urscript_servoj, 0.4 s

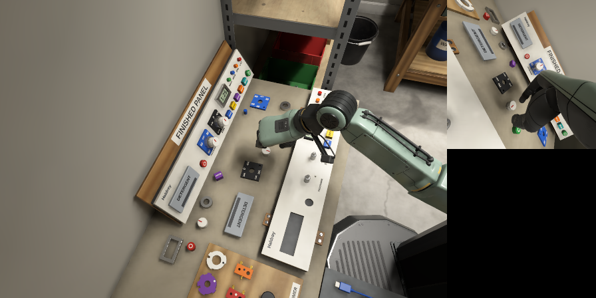R joints 37 0 109 9 -69 -42, 494 -282 916, -2 -31 -95, 100 -3 -1, 19, tips 19 29 149, 20 83 150, 8 52 89, -13 48 80. Torso joints 763. Camera 562 160 1646, 10 -51 -85, -99 -2 -10
servoj([0.6543, -0.0067, 1.8962, 0.1594, -1.2044, -0.7308])
rq_move(213)
set_thumb([0.019, 0.029, 0.149])
set_index([0.020, 0.083, 0.150])
set_middle([0.008, 0.052, 0.089])
set_ring([-0.013, 0.048, 0.080])
set_torso([0.763])

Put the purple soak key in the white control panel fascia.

servoj([0.4188, 0.0516, 1.7650, 0.0613, -0.9877, -0.8804])
set_thumb([0.020, 0.029, 0.149])
set_middle([0.008, 0.053, 0.089])
set_ring([-0.013, 0.049, 0.080])
